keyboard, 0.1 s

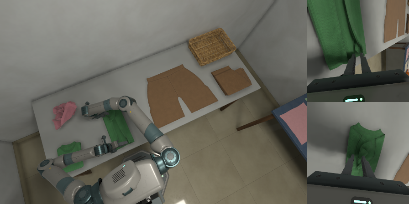R -369 1479 401, 31 94 15, 85 -34 40, 29. L -192 1481 161, 57 77 27, 70 -64 33, 18. Base. Camera 1519, 3 94 33, 100 -3 0

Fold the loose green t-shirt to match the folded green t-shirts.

R> a7 s4 k1 j3 z2 L> a6 r2 s3 k1 j2
